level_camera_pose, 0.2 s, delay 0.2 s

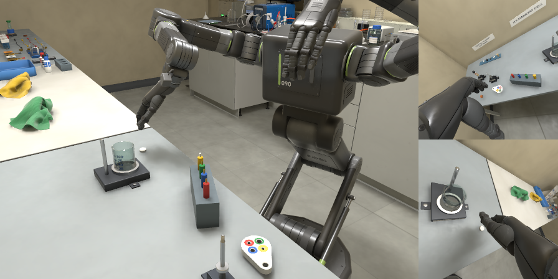R -143 401 968, 17 98 9, -96 15 23, 11, tips 68 87 86, 29 109 120, 6 116 127, -18 109 121, -41 94 104. L 192 176 733, 0 100 0, 62 0 78, 96, tips 15 12 123, 21 -106 124, 4 -106 125, -13 -107 122, -28 -104 102. Base. Camera 504, 0 42 91, 100 1 0
R464600492517598509404515523011t500500500i500500500m500500500r500500500l500500500 L548544433500600500562500578096t500500500i500500500m500500500r500500500l500500500 B500500500

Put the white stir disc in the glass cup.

R466606494520597511404517523011i500499500r500501500
